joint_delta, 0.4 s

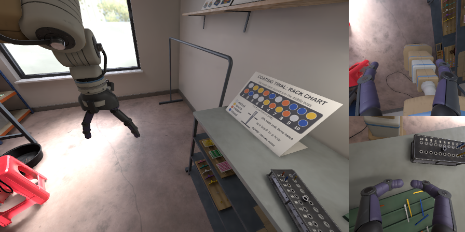R joints 54 123 -73 103 -68 45 78, 130 -540 920, 14 47 -87, 99 -5 14, 13, tips 0 -15 130, 0 15 131. L joints 140 13 -122 92 -71 46 -107, 400 177 1058, 0 0 -100, 0 -100 0, 126, tips 0 75 146, 0 -74 147. Torso joints 450. Base. Head -2 36. Camera 111 -5 1334, 81 -2 -59, -3 -100 0

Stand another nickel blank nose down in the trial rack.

R390531430391528488225501t500500500i500500500 L500500500499500500500500
